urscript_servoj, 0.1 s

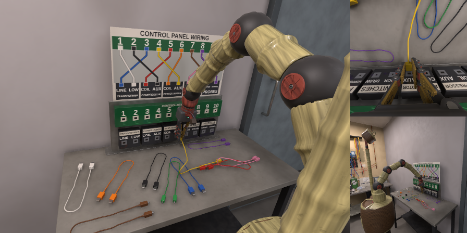R joints -3 36 22 75 2 33 -7, 772 42 89, 23 3 -97, -13 99 0, 18. Torso joints 264. Base. Camera -116 371 612, 87 -28 -40, -27 -96 8
servoj([-0.0469, 0.6286, 0.3874, 1.3149, 0.0397, 0.5707, -0.1183])
rq_move(220)
set_torso([0.264])
set_base([0.000, 0.000, 0.0000])

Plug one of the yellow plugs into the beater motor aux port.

servoj([-0.0494, 0.6333, 0.3859, 1.3102, 0.0330, 0.5731, -0.1019])
rq_move(255)
